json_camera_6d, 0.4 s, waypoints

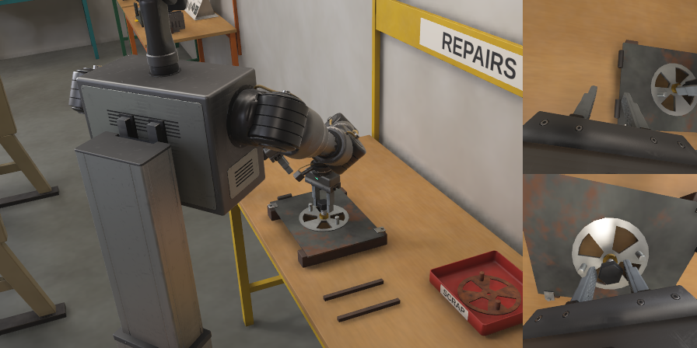R 197 98 1881, 8 88 48, -65 -31 69, 48. L 88 -26 2025, 58 66 48, 20 45 -87, 46. Base. Camera 1095, -9 -87 -48
{"right": {"position": [0.197, 0.098, 1.881], "rotation": [-0.756, 0.367, -0.542, -0.649, -0.314, 0.693], "gripper": 0.048}, "left": {"position": [0.088, -0.026, 2.025], "rotation": [0.792, -0.597, -0.127, 0.202, 0.453, -0.868], "gripper": 0.046}, "base": [0.000, 0.000, 0.000]}

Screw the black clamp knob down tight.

{"right": {"position": [0.197, 0.097, 1.881], "rotation": [0.083, 0.469, -0.879, -0.993, 0.116, -0.032], "gripper": 0.048}, "left": {"position": [0.088, -0.026, 2.025], "rotation": [0.792, -0.597, -0.128, 0.203, 0.454, -0.867], "gripper": 0.046}, "base": [0.000, 0.000, 0.000]}
